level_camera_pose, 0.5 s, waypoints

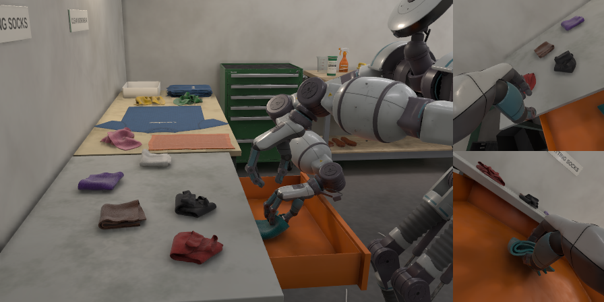R 178 683 1353, -44 89 -6, -89 -45 -11, 9, tips 22 44 152, 30 72 154, 6 74 153. L 120 419 1088, 0 100 0, 98 0 20, 34, tips 21 -31 153, 30 -85 154, 6 -85 155. Base. Camera 1394, 0 30 95, 100 -1 0
R545671588456589494411455489009t500500500i500500500m500500500 L530605522500600500598500520034t500500500i500500500m500500500 B500500500

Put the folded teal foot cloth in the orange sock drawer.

R548675589463593495408463489000t500508498i500494498m500498499
